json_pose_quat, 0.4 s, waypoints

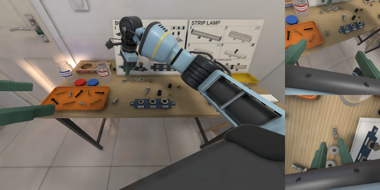R 674 -95 876, 9 20 -98, 99 8 11, 26. L 429 145 1025, 43 -63 -64, -81 -58 3, 110. Base. Head -20 48. Camera 226 -27 1178, 63 -23 -74, -34 -94 0
{"right": {"position": [0.674, -0.095, 0.876], "rotation": [0.035, -0.671, -0.733, -0.106], "gripper": 0.026}, "left": {"position": [0.429, 0.145, 1.025], "rotation": [0.205, 0.809, -0.409, 0.370], "gripper": 0.110}, "base": [0.000, 0.000, 0.000], "head": [-0.349, 0.839]}

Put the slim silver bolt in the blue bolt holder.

{"right": {"position": [0.692, -0.081, 0.849], "rotation": [0.073, -0.730, -0.675, -0.081]}, "left": {"position": [0.428, 0.145, 1.025], "rotation": [0.206, 0.808, -0.409, 0.370]}}
